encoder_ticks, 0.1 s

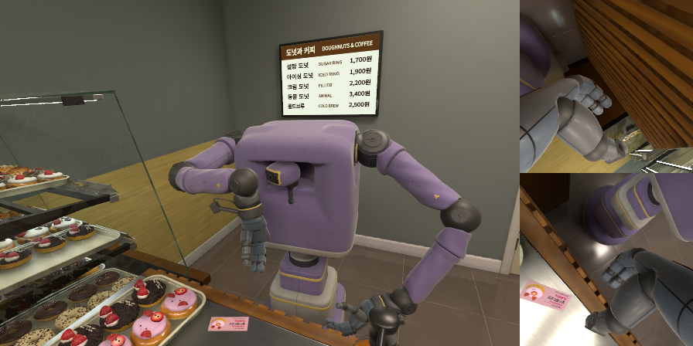R joints 88 11 -79 86 81 -86 -114, 524 6 1011, 66 23 -72, -74 3 -67, 52, tips 17 6 105, 26 74 106, 7 74 106. L joints 52 53 -116 88 -139 -40 4, 373 186 775, 34 -87 36, -12 34 93, 53, tips 17 -6 105, 26 -75 106, 7 -75 106. Torso joints 353. Camera 1048 269 1422, -88 -38 -29, -38 92 -6
3048,2177,1146,3029,2966,1070,754,52,17,6,105,26,74,106,7,74,106,2644,2653,731,3049,469,1593,2098,53,17,-6,105,26,-75,106,7,-75,106,353

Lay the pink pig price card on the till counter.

done
